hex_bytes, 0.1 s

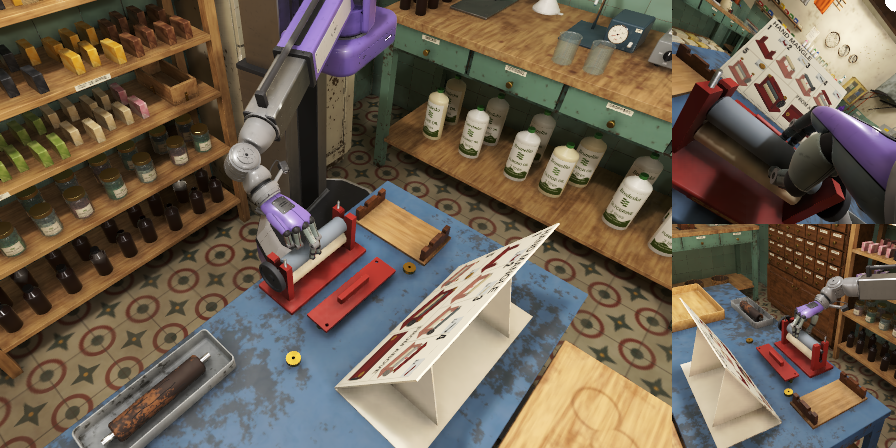R -50 758 655, 24 94 -23, 70 -34 -62, 34, tips 14 23 122, 23 72 123, 5 71 124, -8 28 64, -17 31 56. Base. Camera 852, 1 72 69, 100 -2 0

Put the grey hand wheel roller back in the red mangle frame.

800800800800800800CAE7F373384D80D83380D80089A840800800800800800800800800800
